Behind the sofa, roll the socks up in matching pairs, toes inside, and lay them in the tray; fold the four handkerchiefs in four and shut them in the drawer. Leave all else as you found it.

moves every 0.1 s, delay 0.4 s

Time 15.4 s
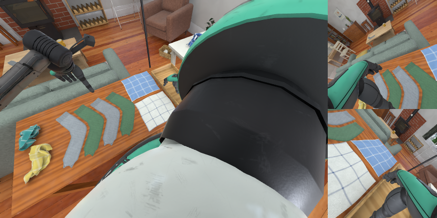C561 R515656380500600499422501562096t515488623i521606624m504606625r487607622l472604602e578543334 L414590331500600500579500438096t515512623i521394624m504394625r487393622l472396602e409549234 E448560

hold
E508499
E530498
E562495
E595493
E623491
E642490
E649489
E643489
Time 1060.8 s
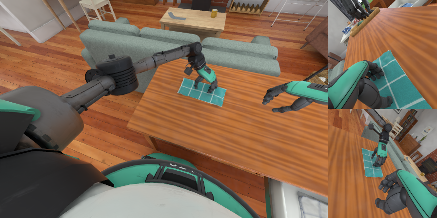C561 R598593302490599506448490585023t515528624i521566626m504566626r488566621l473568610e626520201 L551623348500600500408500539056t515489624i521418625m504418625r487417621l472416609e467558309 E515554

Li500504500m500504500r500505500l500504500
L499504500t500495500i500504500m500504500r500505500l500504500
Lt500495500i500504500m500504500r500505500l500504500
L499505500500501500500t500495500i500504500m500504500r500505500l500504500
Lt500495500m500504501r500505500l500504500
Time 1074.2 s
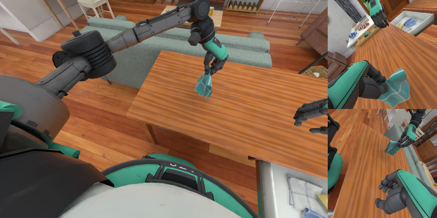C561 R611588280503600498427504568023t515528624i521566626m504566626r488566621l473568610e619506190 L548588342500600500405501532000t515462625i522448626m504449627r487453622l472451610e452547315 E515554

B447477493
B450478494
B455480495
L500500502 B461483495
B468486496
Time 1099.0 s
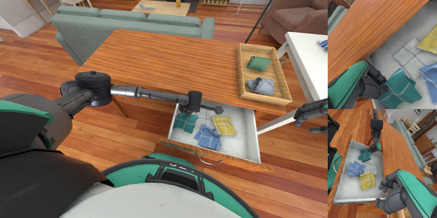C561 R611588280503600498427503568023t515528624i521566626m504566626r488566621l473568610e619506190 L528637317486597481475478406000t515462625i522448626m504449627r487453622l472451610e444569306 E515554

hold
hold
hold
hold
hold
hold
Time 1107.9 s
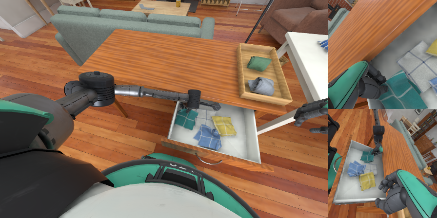C561 R611588280503600498427503568023t515528624i521566626m504566626r488566621l473568610e619506190 L530642326487598487475484405000t515462625i522448626m504449627r487453622l472451610e446570306 E515554

L501505502502500500500
L500505502502500500500
L500505502502500499500
L500505502
L501505502502500499500
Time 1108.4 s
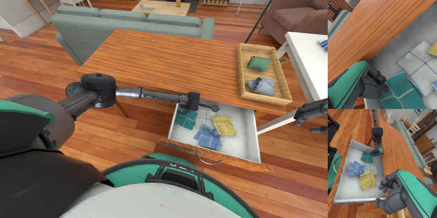C561 R611588280503600498427503568023t515528624i521566626m504566626r488566621l473568610e619506190 L531645327488599490474487404000t515462625i522448626m504449627r487453622l472451610e447571305 E515554

L501505502
L501505501502500500500e503499500
L500505502502500500500
L500504502
L500505501501500499500
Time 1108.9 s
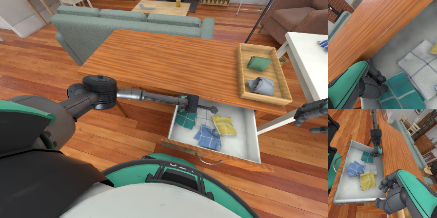C561 R611588280503600498427503568023t515528624i521566626m504566626r488566621l473568610e619506190 L531648328489599494474491404000t515462625i522448626m504449627r487453622l472451610e447572304 E515554

L500505501
L500506501501499500500
L500506501
L500506501
L500504500
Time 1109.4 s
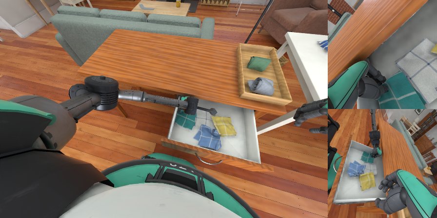C561 R611588280503600498427503568023t515528624i521566626m504566626r488566621l473568610e619506190 L531651329490599496474494404000t515462625i522448626m504449627r487453622l472451610e448573304 E515554

hold
hold
hold
hold
hold
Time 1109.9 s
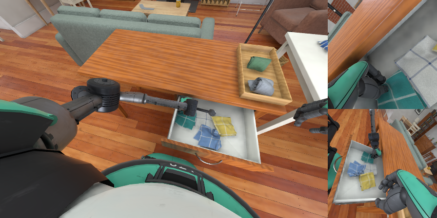C561 R611588280503600498427503568023t515528624i521566626m504566626r488566621l473568610e619506190 L531654330490599497475495403000t515462625i522448626m504449627r487453622l472451610e449574303 E515554

hold
hold
hold
hold
hold
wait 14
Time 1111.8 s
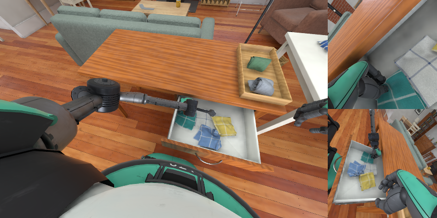C561 R611588280503600498427503568023t515528624i521566626m504566626r488566621l473568610e619506190 L531654330490599497475495403000t515462625i522448626m504449627r487453622l472451610e449574303 E515554

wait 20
L501499501501500500500t502476491i498514495m500508496r500499500
L501499501503501499500t501486494i499506497m500501497r500494500l499495500
L501499501504501499500t501501498i500494500m500490500r500488500l498484501
L500500501504500499500t501508499i500491499m501487500r500484501l500485500
L501499501503500499500t501509499i500484500m500488499r500490500l501488500
L500499501503500499500t500509500i500486499m500493499r500492500l501495499
L500499501504500498500t500504500i500492499l501496499
L500500501i500498500
L501500500502500499500i500501500
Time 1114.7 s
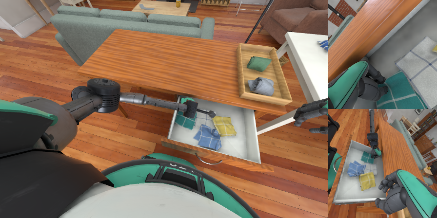C561 R611588280503600498427503568023t515528624i521566626m504566626r488566621l473568610e619506190 L532654331491600502474500403005t515464624i521446627m504441626r487442622l471439610e449574303 E515554

L501499500
hold
hold
L499499501503500500500t500503500i500497500m500497500r500496500l500496500
L499499502505500499500t500505500i500494500m500494500r500494500l500494500
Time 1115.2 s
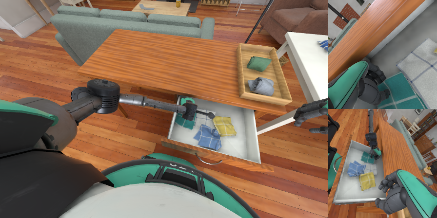C561 R611588280503600498427503568023t515528624i521566626m504566626r488566621l473568610e619506190 L532653331493600507474505404023t515472624i521434625m504434625r487434622l473432609e449575302 E515554

L500499502506500498500m500495500
L500499503507500498500
L500499503507500499500e502500500
L500499502507499499500
hold
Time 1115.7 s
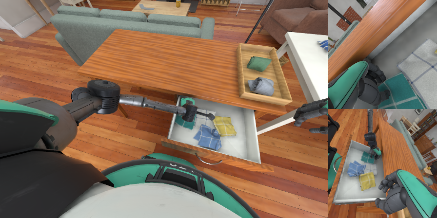C561 R611588280503600498427503568023t515528624i521566626m504566626r488566621l473568610e619506190 L532653332494599511474509404028t515475624i521432625m504432625r487431622l473429609e449575302 E515554

L500499500501500499500
hold
hold
L500492498501500500500
L500485495502500500500
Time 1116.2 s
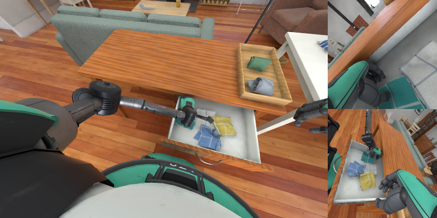C561 R611588280503600498427503568023t515528624i521566626m504566626r488566621l473568610e619506190 L532652333496597522475520405033t515477624i521429625m504429625r487428622l473426609e449576302 E515554

L499483491500500500500
L497484488497500500500
L497485487496501501500e494493505
L498485487496503501500
L499484487496506501500
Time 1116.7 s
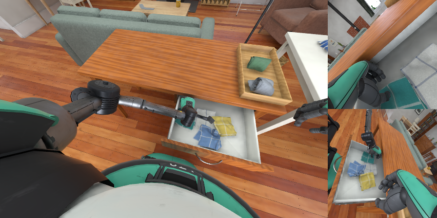C561 R611588280503600498427503568023t515528624i521566626m504566626r488566621l473568610e619506190 L532650333497597523475521406033t515477624i521429625m504429625r487428622l473426609e448575302 E515554

L499483488495508501500
L500482489495509501500
L501483490495509500500
L502483491495509500500
L501485490495510500500e492488506
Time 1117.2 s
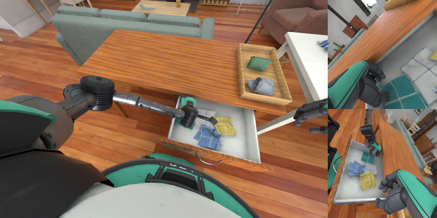C561 R611588280503600498427503568023t515528624i521566626m504566626r488566621l473568610e619506190 L531641326497598518470516406033t515477624i521429625m504429625r487428622l473426609e444572304 E515554

L501486490496511500500e492487506
L502487490497512500500
L502488491497513500500
L503489490497513500500
L503490491497513500500
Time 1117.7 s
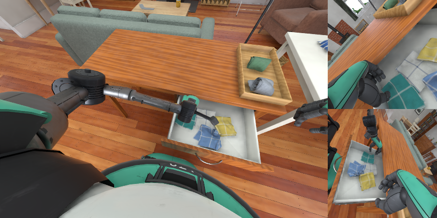C561 R611588280503600498427503568023t515528624i521566626m504566626r488566621l473568610e619506190 L532633320498599510457508410033t515477624i521429625m504429625r487428622l473426609e438567307 E515554

L504491491497513500500
L504491491497513500500
L504492492497512500500
L502496495498508500500
hold
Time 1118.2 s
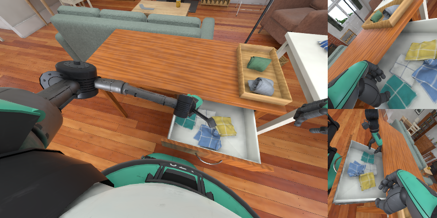C561 R611588280503600498427503568023t515528624i521566626m504566626r488566621l473568610e619506190 L533626314500600504435503424033t515477624i521429625m504429625r487428622l473426609e434562309 E515554

hold
hold
L503506489500504500500t500495500i500505500m500505500r500506500l500505500e504500501
L505513479500509500500
L506516476500511500500i500505500m500505500l500505500
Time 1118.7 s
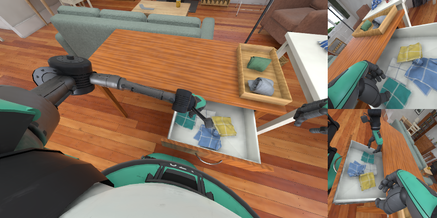C561 R611588280503600498427503568023t515528624i521566626m504566626r488566621l473568610e619506190 L535623311500600501423500436033t515477624i521429625m504429625r487428622l473426609e433559310 E515554

L506518478499511500500t500497500m500501500
L506518480499511500500t500491498i500505499m500502499
L505520482500511500500t500499500i500501500m500501500
L504521485500510500500t500494498i500504499m500503499
L504522486500508500500t500504501i500498500m500500501
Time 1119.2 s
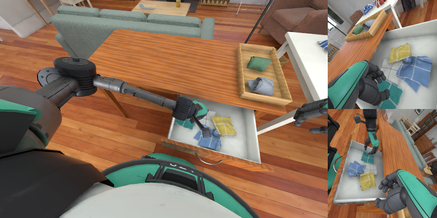C561 R611588280503600498427503568023t515528624i521566626m504566626r488566621l473568610e619506190 L537629303500600500416500446024t515473624i521434625m504434625r487434622l473431609e435560310 E515554

L504524488500507499500e508508497
L504525489500507499500e508508497
L503526491500507500500
L503526493500506500500
L502517496
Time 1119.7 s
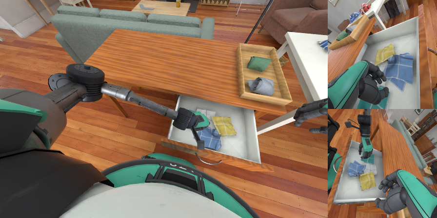C561 R611588280503600498427503568023t515528624i521566626m504566626r488566621l473568610e619506190 L540640295499600500408500461017t515468623i521437625m504435625r487434622l473432609e438565308 E515554

hold
hold
hold
L499504500
L499508499499501500500
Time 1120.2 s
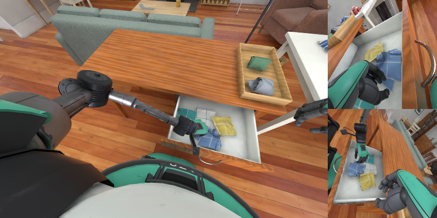C561 R611588280503600498427503568023t515528624i521566626m504566626r488566621l473568610e618506190 L541652291500600500405500470021t515471624i521435625m504435626r487434622l473432609e442569306 E515554

L499510498
L500509498
hold
L500501500
hold
hold
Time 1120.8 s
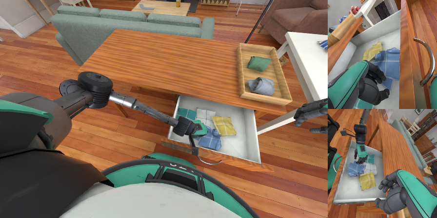C561 R611588280503600498427503568023t515528624i521566626m504566626r488566621l473568610e619506190 L541654291500600499404500471021t515471624i521435625m504435626r487434622l473432609e443571305 E515554

L500501500
L500502500
L500503500
L500503500
L500503500
L499503500
L499503500m500499500
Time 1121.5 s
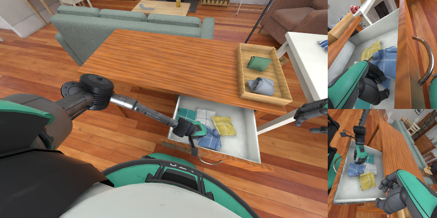C561 R611588280503600498427503568023t515528624i521566626m504566626r488566621l473568610e619506190 L541656290500600499404500471021t515471624i521435625m504435626r487434622l473432609e443572304 E515554

Li500500501
Li500499501
hold
hold
Lt500496500i500504500m500504500r500506500l500505500
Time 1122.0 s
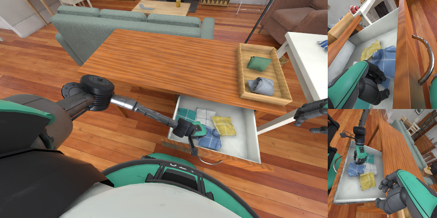C561 R611588280503600498427503568023t515528624i521566626m504566626r488566621l473568610e619506191 L541657291500600500404500471021t515471624i521436625m504435625r487434622l473432609e443572304 E515554

hold
Lt500496500i500505500m500505500r500506500l500505500
Lt500496500i500505500m500505500r500506500l500505500
Lt500496500i500505500m500505500r500506500l500505500
L498504499i500505500m500505500r500506500l500505500
Lt499496500i500505500m500505500r500506500l500505500
L498503499t499496500i500505500m500505500r500506500l500505500
Lt500496500i500505500m500505500r500506499l500505500
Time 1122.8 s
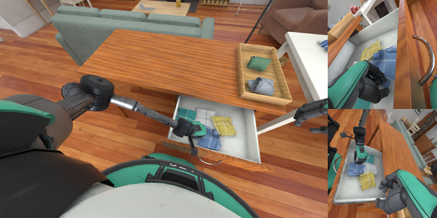C561 R611588280503600498427503568023t515528624i521566626m504566626r488566621l473568610e619506190 L541657291501600499404500471012t516467624i521440625m504440625r487441622l472438609e443573304 E515554

Lt500495500i500505500m500505500l500505500
Lt500495500i500505499m500505500l500505500
Lt500494500i500504499m500505500
Lt500493500i500504499
Lt500493499
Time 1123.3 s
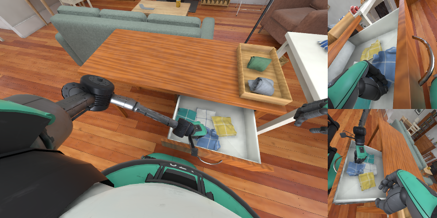C561 R611588280503600498427503568023t515528624i521566626m504566626r488566621l473568610e619506190 L541657291501600499404500471000t515462624i521448626m504447625r487451622l472446609e443573304 E515554

Lt501489496i499507498m500503499
Lt502479492i498513495m501505497
L499503501t503472488i498516493m501507496
Lt503473489
hold
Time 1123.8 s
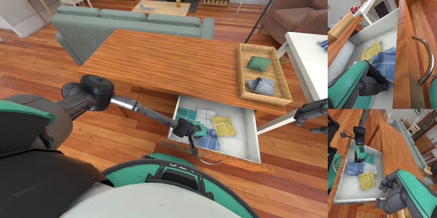C561 R611588280503600498427503568023t515528624i521566626m504566626r488566621l473568610e619506191 L541657291500600499404500471000t515459626i522449626m504453626r487453621l472451609e443572304 E515554

hold
L499503500
hold
hold
hold
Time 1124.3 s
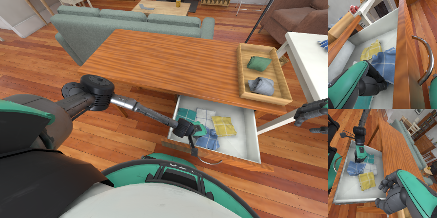C561 R611588280503600498427503568023t515528624i521566626m504566626r488566621l473568610e619506190 L541657291500600499404500471000t513456625i518449626m504455624r487453621l472451609e443572304 E515554

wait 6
L499499500
L498497500t504476490
L498495500i502517493m501504497
L498493500501499500500t504477491m501504498
L498493500
L498493499t502479491i496514494
L499493499t500502500i496501499m499497500r500498500l500499500
L499493500t499504500i495498500m499496500r500496500l500496500
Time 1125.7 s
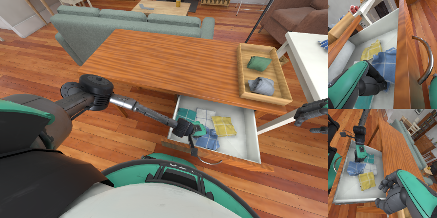C561 R611588280503600498427503568023t515528624i521566626m504566626r488566621l473568610e618506190 L541656290500600499404500471000t514455625i519448626m504455624r487453621l472451609e442572304 E515554

hold
L499498500t501501499i497502499
Lt501500499i499503499
Lt501499499i500503499
hold
